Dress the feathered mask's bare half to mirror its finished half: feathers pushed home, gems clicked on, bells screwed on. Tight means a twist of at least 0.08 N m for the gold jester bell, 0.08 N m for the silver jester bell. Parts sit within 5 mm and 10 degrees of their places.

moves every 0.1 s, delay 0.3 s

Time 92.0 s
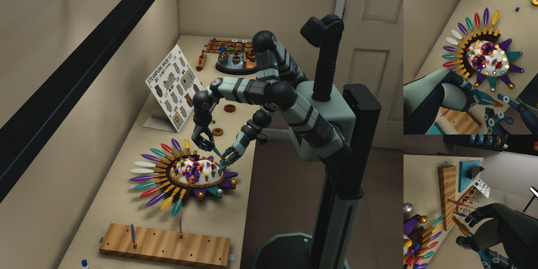C536 R517755563424564507487495401029t513519605i520561605m505560605r492534555e555667624 L504742565557581487578442477000t512468604i517457605m503459606r490462602e557671535

Rt500505500i500495500m500495500
Rt500505500i500495500m500495500
Rt500505500i500495500m500495500
Rt500505500i500495500m500495500
Ri500494500m500495500
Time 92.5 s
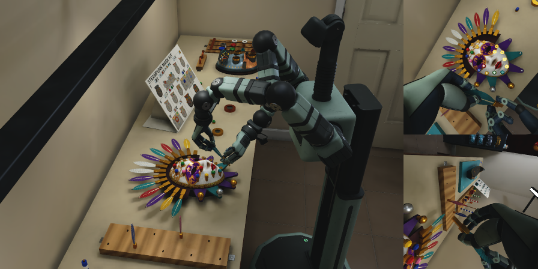C536 R517755563424564507487495401015t513526605i520553605m505553605r492534555e555667624 L504742565557581487578442477000t512468604i517457605m503459606r490462602e557671535

Rt500505498i500498499m500499499
Rt501512496i499496498m500496498r500500498
Rt502518493i498494497m500494496
Rt502518493i498492497m500492496r500500497
Ri498491497
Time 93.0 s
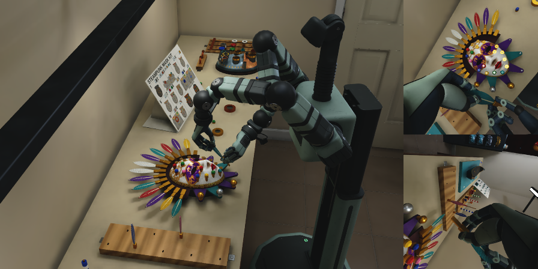C536 R517755563424564507487495401009t513528605i520549606m505549606r492534555e555667624 L504742565557581487578442477000t512468604i517457605m503459606r490462602e557670535

Rm499492496r500500498
Rt501516494r500500498
Rr500500498
hold
Rr500500498 Le502498505
Le506494509
Le508493511
